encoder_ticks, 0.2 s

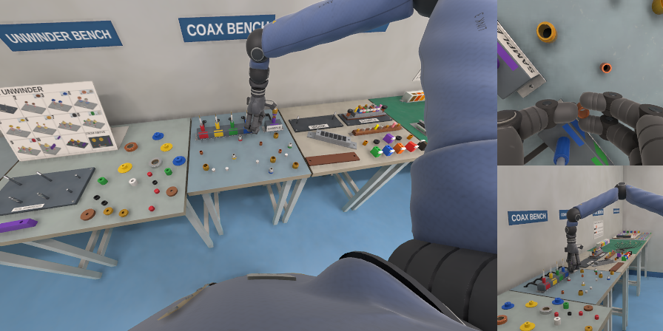R joints 116 30 -124 101 -65 20 17, 783 -174 49, -3 3 -100, -78 62 4, 0, tips 0 -13 157, 15 9 159, -15 9 160. Torso joints 556. Base. Camera 133 -19 567, 63 -11 -77, -18 -98 0
3368,2395,633,3199,1309,2275,2238,0,0,-13,157,15,9,159,-15,9,160,556,0,0,2048

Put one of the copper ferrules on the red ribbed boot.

3406,2379,642,3187,1287,2326,2239,0,0,-10,156,15,5,158,-15,6,158,557,0,0,2048
